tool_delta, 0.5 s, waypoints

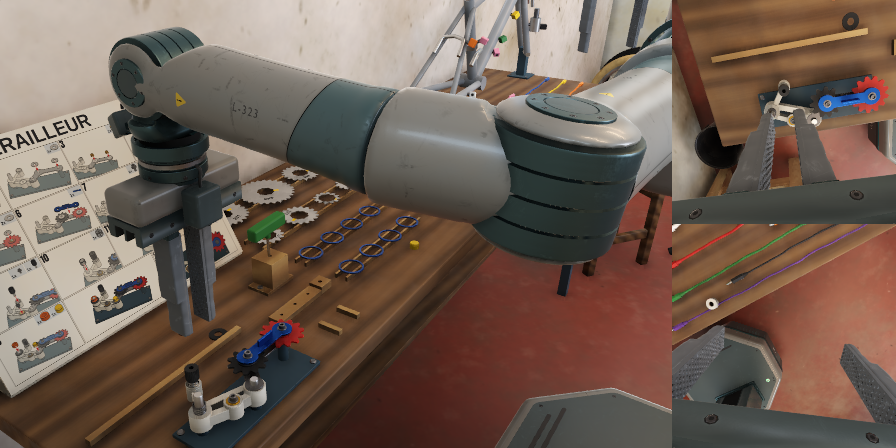R 629 310 1496, 0 100 1, 94 -1 35, 128. L -153 399 556, 0 100 0, 58 0 81, 22. Base. Camera 1323, 0 46 89, 100 0 0

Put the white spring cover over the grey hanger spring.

R505509505501499500500 L500509492500499500500 B479402406
